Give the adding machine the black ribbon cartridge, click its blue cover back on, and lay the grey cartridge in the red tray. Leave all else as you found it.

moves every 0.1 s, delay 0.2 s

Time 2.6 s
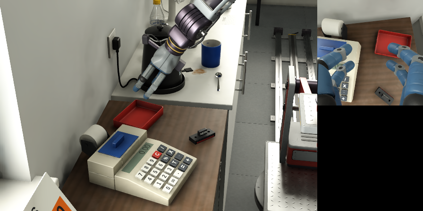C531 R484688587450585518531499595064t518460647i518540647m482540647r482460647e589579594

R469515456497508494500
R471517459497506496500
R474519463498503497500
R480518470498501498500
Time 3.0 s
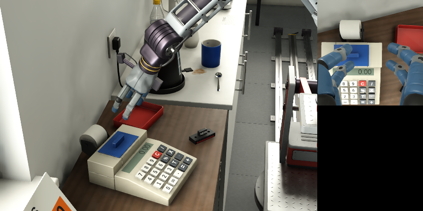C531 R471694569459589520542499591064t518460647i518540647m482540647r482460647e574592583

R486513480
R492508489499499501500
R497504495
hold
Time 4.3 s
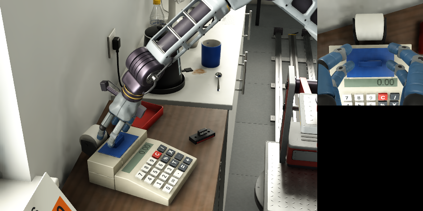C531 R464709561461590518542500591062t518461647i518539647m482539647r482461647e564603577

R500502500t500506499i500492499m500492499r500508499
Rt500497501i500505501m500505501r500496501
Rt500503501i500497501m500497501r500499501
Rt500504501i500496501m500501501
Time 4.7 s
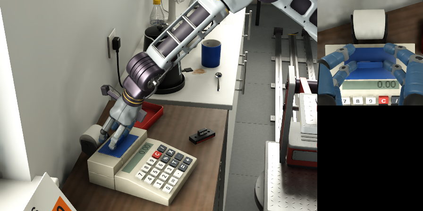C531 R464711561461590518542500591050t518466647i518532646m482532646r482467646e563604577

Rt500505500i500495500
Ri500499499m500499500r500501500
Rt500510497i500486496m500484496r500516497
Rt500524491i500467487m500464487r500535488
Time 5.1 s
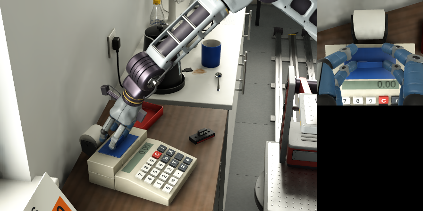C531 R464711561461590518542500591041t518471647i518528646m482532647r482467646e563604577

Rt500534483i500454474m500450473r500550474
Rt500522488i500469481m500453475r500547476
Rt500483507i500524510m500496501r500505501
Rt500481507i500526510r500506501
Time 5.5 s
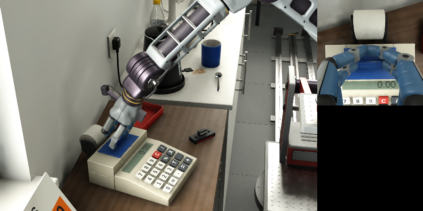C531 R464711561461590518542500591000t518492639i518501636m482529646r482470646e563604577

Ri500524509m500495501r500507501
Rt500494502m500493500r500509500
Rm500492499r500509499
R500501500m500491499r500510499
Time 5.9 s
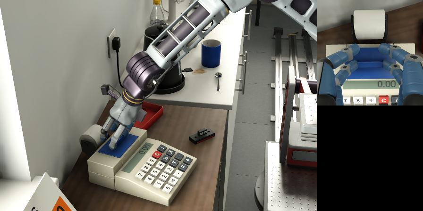C531 R464710561461590518542500591036t518473646i518526646m482531648r482469648e563604577

R500500500m500490498r500511498
R499499500m500489498r500512498
R499498501m500488498r500513498
Rm500487497r500514497
R500497500
R500496500m500486497r500515496
R499495500m500485496r500516496
R499495500m500484496r500517495
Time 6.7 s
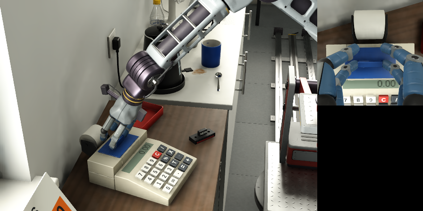C531 R464710561461590518542500591037t518473647i518526647m482530648r482469648e564603577

R500496500r500518495
Rm500483495
Rm500482495r500519495
Rm500481494r500519494
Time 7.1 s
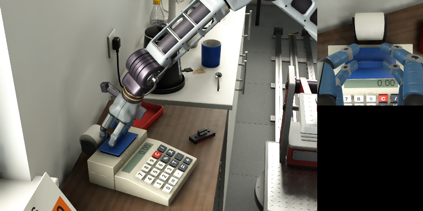C531 R464708561461590518542500591037t518473647i518526647m482531648r482470647e564603578

Rm500480494r500520494
Rr500521494
R500496500m500479494r500521493
R500489500m500478494r500522493
R506481506500501500500m500477493r500523493
R515477517500502500500m500476493
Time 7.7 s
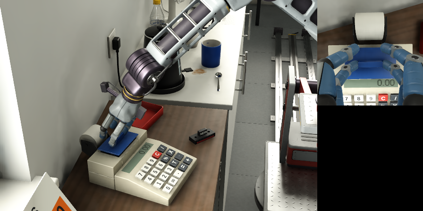C531 R464706561461590518542500591037t518473647i518526647m482531647r482470647e565602578

R524480528500504500500t500497500i500504500m500480494r500520494
R532491536500506500500m500480493
R536501540500506499500t500497500i500503500r500520493
R537507540500506499500
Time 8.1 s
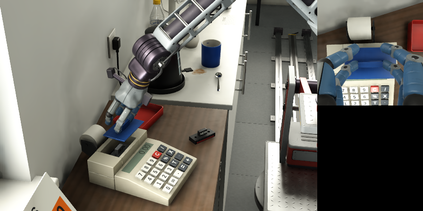C531 R472699569461590520546500589040t518472647i518528647m482531647r482470647e573592584

R536512540501507500500
R535515539501507500500r500519494
R534519538500506499500
R533522537500506499500
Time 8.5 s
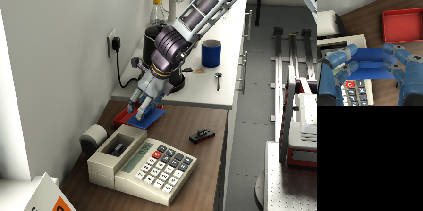C531 R487703587463590523554500584044t518470647i518530647m482530646r482470646e580585591

R532525535500506500500m500480494
R529527532500505500500r500520494
R524528526501504500500m500480495
R518528520501503500500
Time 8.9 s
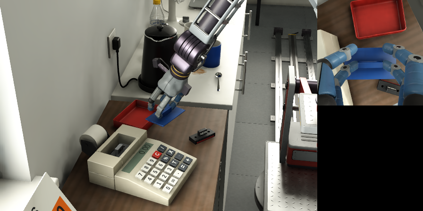C531 R501713602465590526561501579044t518470647i518530647m482530646r482470646e581583596

R512526513500502500500
R506523507r500520495
R502518502m500479495
R501513501
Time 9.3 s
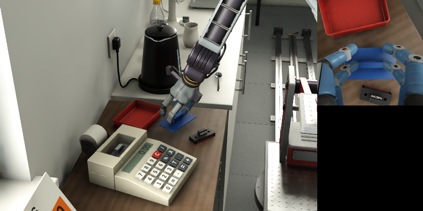C531 R508724610466590527564501577044t518470647i518530647m482530646r482470646e576587598

R501507500
hold
hold
hold
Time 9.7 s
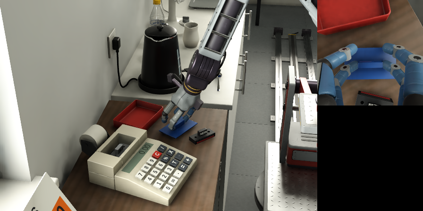C531 R509729610467590528564500577044t518470647i518530647m482530646r482470646e573589598

Rt500497500i500503500m500483496r500517496
R500499500t500493500i500507500m500487497r500512497
Rt500490500i500510500m500492498r500507498
Rt500489500i500511500m500498499r500502499
Rt500489500i500512500m500505500r500496500
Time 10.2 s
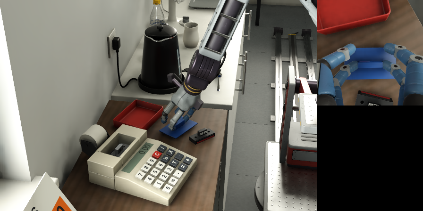C531 R509729610467590528564500577060t518462647i518538647m482530646r482469646e573589598

Rt500489500i500512500m500511500r500490500
Ri500508500m500514500r500487500
Rm500515500r500486500
Rm500511500r500489500
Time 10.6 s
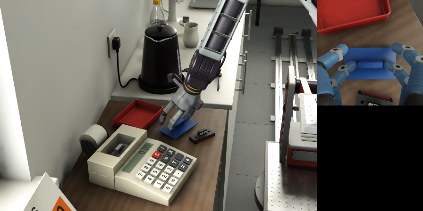C531 R509729610467590528564500577084t518450647i518549647m482540646r482460646e573589598

hold
R500499500
R500494500
R499487499t500504500i500499500m500498500r500502500
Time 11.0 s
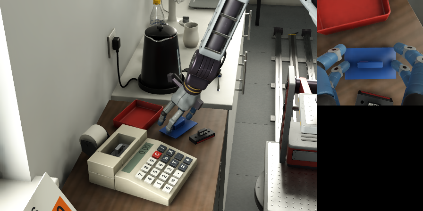C531 R509729610467590527564500577086t518449647i518550647m482550647r482450646e574589598

R495476495t500508500i500495500m500494500r500506500
R490468490501499501500t500510500i500492500m500491500r500509500
R483467480502497502500t500509500i500489500m500489500r500511500
R476472471503495503500t500506500i500489500m500489500r500511500
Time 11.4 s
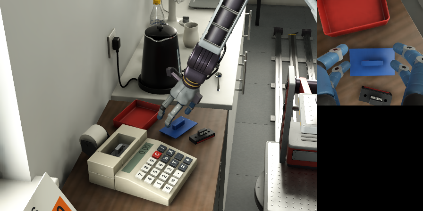C531 R506717607465589528563500578071t518458647i518545647m482544646r482456646e580585598

R471478466504494504500t500505500i500488500m500489500r500512500
R468483464504494505500t500506500i500489500m500489500r500512500
R467488462503493506500t500509500i500495500m500495500r500505500
R467492462503493506500t500505500i500495500m500495500r500505500
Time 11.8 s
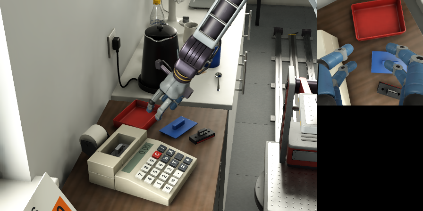C531 R493708592457585529556500583050t518466647i518531647m482531647r482470646e581584591

R468495462503493505500t500505500i500496500m500496500
R468497462503494505500t500505499i500493499m500494499r500506499
R467499462503494506500t500516496i500479494m500480494r500520494
R467502463502494506500t500501500i500498500m500499500r500501500
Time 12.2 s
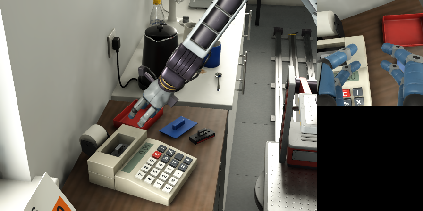C531 R479706576448581529548500588036t518474646i518525646m482525646r482475646e576590583

R471504467501495504500t500497501i500505501m500505501r500494501
R476505472501497503500m500510503r500490503
R483505480501498502500i500505501
R489505488
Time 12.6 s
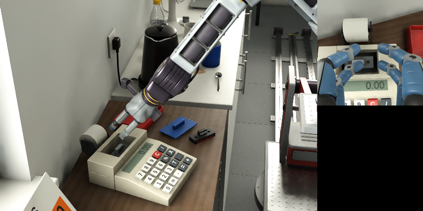C531 R468707564443577528543500590034t518474646i518524646m482525646r482475646e569598575

R495502495
hold
hold
R500500500
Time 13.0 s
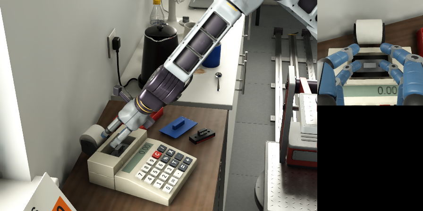C531 R465708560442577527542500591036t518474646i518526647m482526647r482474647e568601573

R500501500
R501506499
R501511499
R501513499
R500513500
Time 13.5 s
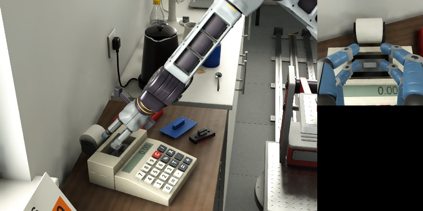C531 R465711560442577527542500591036t518474646i518526647m482526647r482474647e567602573

R500511500
R500508500
R500504500
R500502500
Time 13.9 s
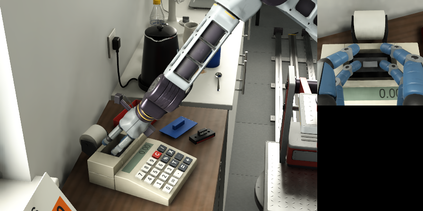C531 R465716560442577527542500591036t518474646i518526647m482526647r482474647e565604572

hold
Rt500501500i500498500m500498500r500502500
Rt500505500i500495500m500495500r500505500
Rm500495500
Rt500504499i500494498m500494498r500506498
Rt500514495i500479492m500479492r500521492
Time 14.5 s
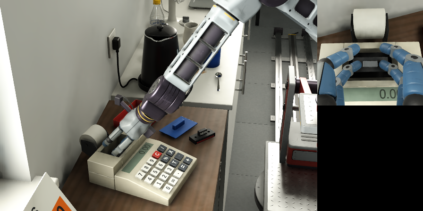C531 R465716560442577527542500591029t518478646i518522647m482523647r482477647e565604572

Rt500522491i500468485m500467485r500533485
Rt500517492i500476488m500470486r500530486
Rt500488505i500517507m500501501r500499501
hold
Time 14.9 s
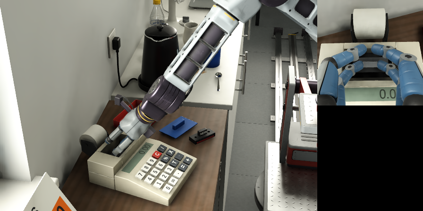C531 R465716560442577527542500591000t518492642i518503639m482520646r482480645e565604572

Rm500501501r500499501
Ri500507502
R500499500m500499500
R500493500m500498500r500501500
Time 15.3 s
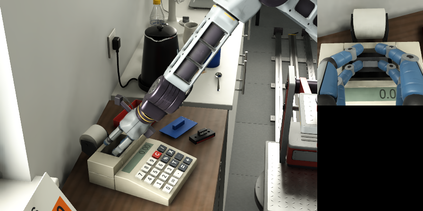C531 R465716560442577527542500591025t518480647i518520646m482522647r482478647e565604572

R500485500r500502500
R500472501
R501464505m500498500
R504469522m500497499r500503500
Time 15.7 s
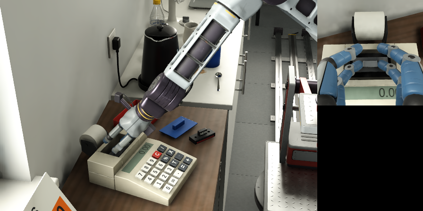C531 R465710560442577527542500591025t518479647i518520646m482522647r482478647e567601573

R507481540500501500500
R508491549500502500500r500503499
R509498551500502500500
R509503551500502500500m500497499r500504498
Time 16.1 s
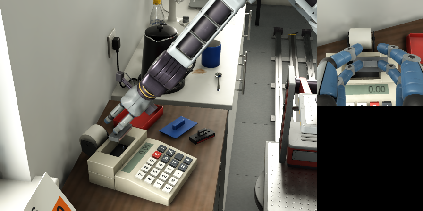C531 R467700572442577528543500590025t518479647i518520646m482521647r482478648e573593582

R509505551
R509509551500502500500
R509512551
R509516549m500496499
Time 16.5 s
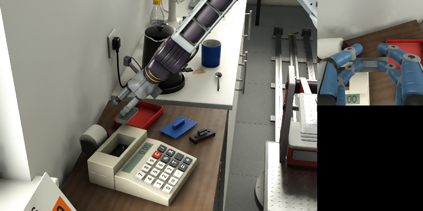C531 R471702594443577529545500589025t518479647i518521646m482522647r482479647e574589592

R508518547500501500500
R507521541
R506521533501501500500r500504499
R504517522m500495498
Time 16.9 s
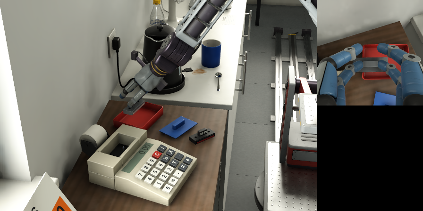C531 R475709615443577530547501588025t518479647i518521646m482522647r482479647e572590602

R503512513
R502506506
hold
hold
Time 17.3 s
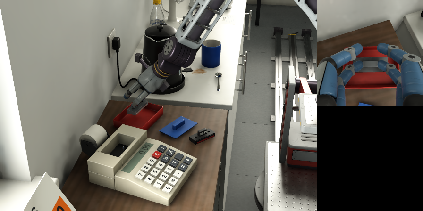C531 R477715623443577530547500588025t518479647i518521646m482521646r482479647e569593605

Rr500505499
R500501499m500495499
R500509496
R500518494
R500520495
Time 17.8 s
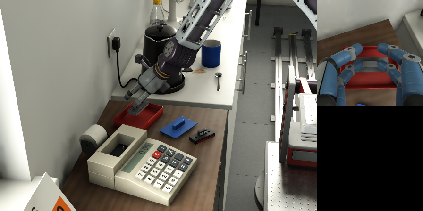C531 R477718622443577531547500588025t518479647i518521646m482521647r482479647e568593605

R500515498
R501512499
R501509500
R500505500r500506498
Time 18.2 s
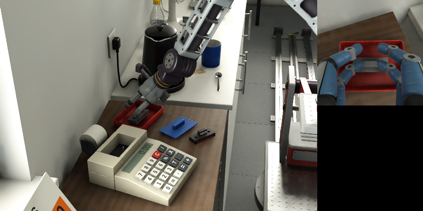C531 R477724621443577531547500588025t518479647i518521646m482521647r482479647e564598604

Rm500494499
R500501500
hold
Rt500498500i500502500m500496499r500504499
R500500500t500495500i500505500m500500499r500500499
R500499500t500492500i500508500m500505499r500495499
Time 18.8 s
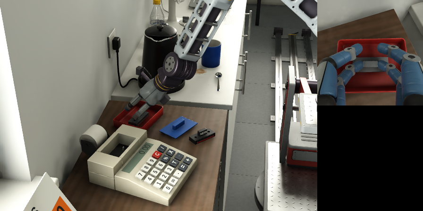C531 R477725621443577531547500588026t518479647i518521646m482521647r482479647e563598604

Rt500491500i500509500m500508499r500492499
Rt500494500m500509500r500491500
hold
Rr500497501
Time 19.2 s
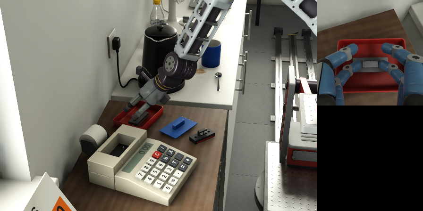C531 R477725621443577531547500588045t518469647i518530647m482528646r482472646e563598604

R500499500
R500494500
R501488499
R509481496500502500500
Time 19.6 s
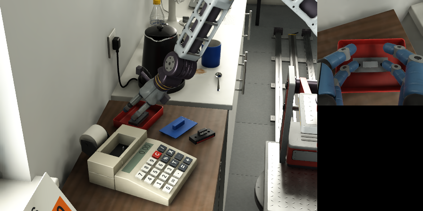C531 R477724621443577531547500588047t518468647i518531647m482531646r482469647e564597604

R519478491500505500500t500502500i500498500m500499501r500502500
R530481485500509500500m500499500
R539488480500512500500t500510498i500486497m500486497r500514497
R543494478500513500500t500502500i500499500m500499500r500501500
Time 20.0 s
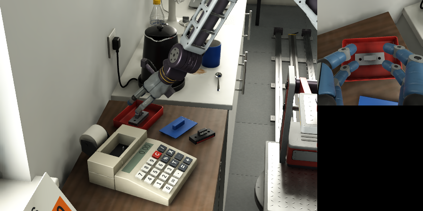C531 R484716618446576534554500584045t518470647i518530647m482531647r482470647e572590600

R544498478500514499500t500505499i500494499m500494499r500506499
R544500478500514499500t500497500i500505501m500504501r500495501
R545502478500513500500i500503501r500497501
R545504478500512500500t500497501m500503501
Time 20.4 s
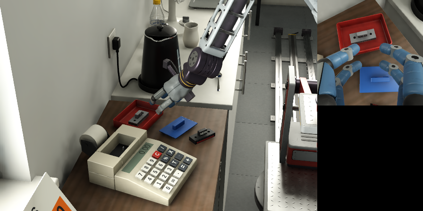C531 R503714608453577544569500572034t518475646i518524646m482525646r482476646e579585592

R543506479500512499500
R538507482501510499500
R531507485501507499500
R522506489500504499500
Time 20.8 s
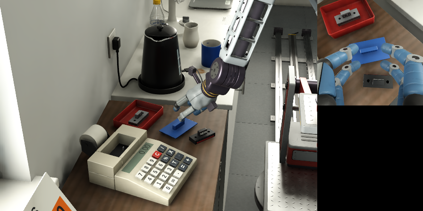C531 R523717599462576552581500559040t518472647i518528647m482528647r482472647e584584583

R514505493
hold
R501501499500500500500
R500500500
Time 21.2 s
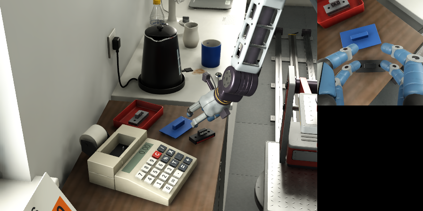C531 R528718597463577553582500557040t518472647i518528647m482528647r482472647e586584580

hold
R500501500
R500506499
R500511499
R500513499
R500513500
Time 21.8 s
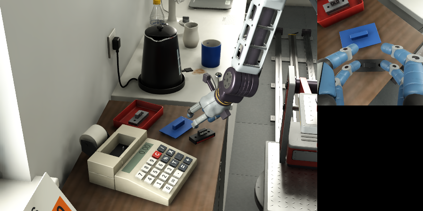C531 R528720596463577553582500557040t518472647i518528647m482528647r482472647e584586579

R500511500
R500508500
R500504500
R500502500
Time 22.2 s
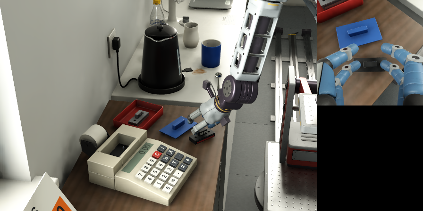C531 R528725596463577553582500557040t518472647i518528647m482528647r482472647e580589577

hold
Rt500502500i500498500m500498500r500502500
Rt500506500i500495500m500495500r500505500
Ri500495500r500505500
Rt500505500i500495500m500495500r500505500
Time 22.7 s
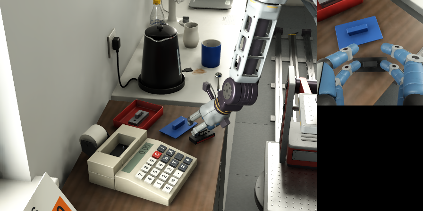C531 R528726596463577553582500557033t518476647i518525647m482525647r482475647e580589577

Rt500504499i500494499m500494499r500506499
Rt500512496i500483494m500483494r500518494
Rt500501500i500499500m500499500r500501500
Rt500497501i500504501
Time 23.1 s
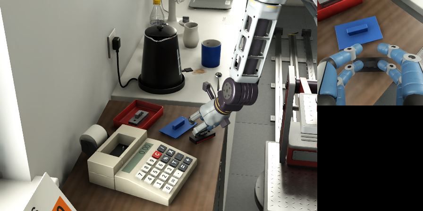C531 R528726596463577553582500557018t518483645i518516645m482521646r482479646e580589577

Rt500494502i500508503m500499501
hold
hold
R500493500
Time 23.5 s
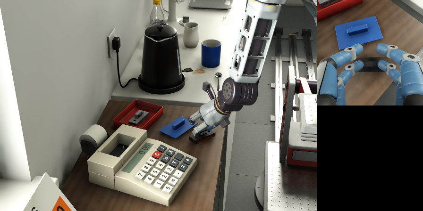C531 R528726596463577553582500557024t518480647i518520647m482522647r482478647e580589577

R498484499m500497499r500502499
R492472495500498500500
R483465490500496500500
R472464484500493500500m500497499r500503500
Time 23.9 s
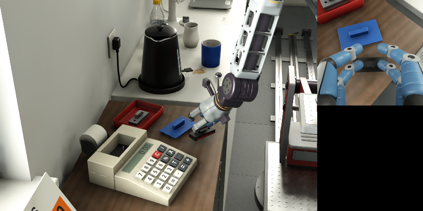C531 R526717595462577552581500559025t518479647i518520647m482522647r482478647e584585579

R464468480500491500500
R459474477500489500500
R456479475500488500500m500497499r500504499
R455485474500487500500
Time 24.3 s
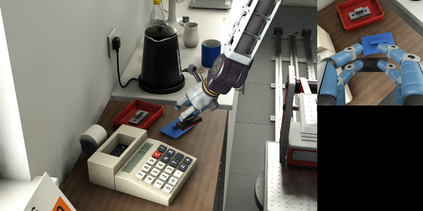C531 R510704586455577546572500570025t518479647i518520647m482521647r482478647e590581582

R454488474500487500500
R453492473499487500500
R453495473499488501500r500504499
R453499473500488501500m500496499r500505498
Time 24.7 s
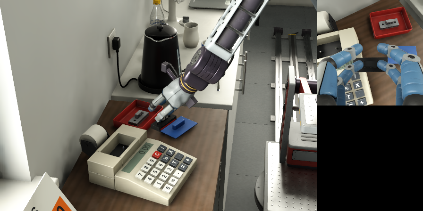C531 R490700574448577537557500582025t518479647i518520647m482521647r482478647e584585580

R453503474500489501500
R458508476499491501500
R464511480499493501500
R475511486500496500500
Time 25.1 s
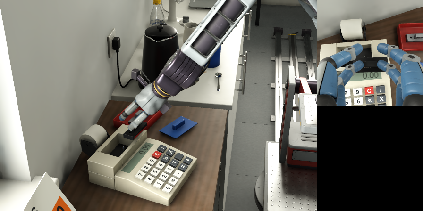C531 R473701564443577530546500589025t518479647i518520647m482521647r482479646e575593576

R485508491500498500500
R493504496
Rm500495498r500505499
R500500500
